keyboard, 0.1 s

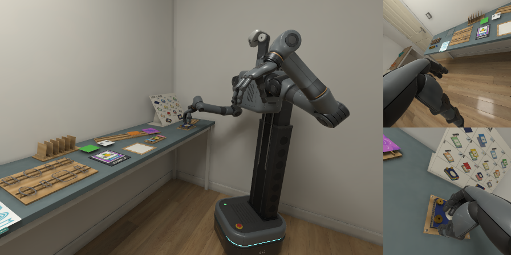R -24 396 1579, -1 100 0, -65 0 76, 32, tips 17 23 124, 26 71 125, 6 71 124, -13 40 66. L 215 82 691, 0 100 0, 97 0 25, 96, tips 17 13 122, 29 -106 123, 6 -107 125, -18 -107 121. Base. Camera 1257, 1 27 96, 100 -3 0

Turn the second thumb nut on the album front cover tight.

R> d1 r1 w1 q2 x1
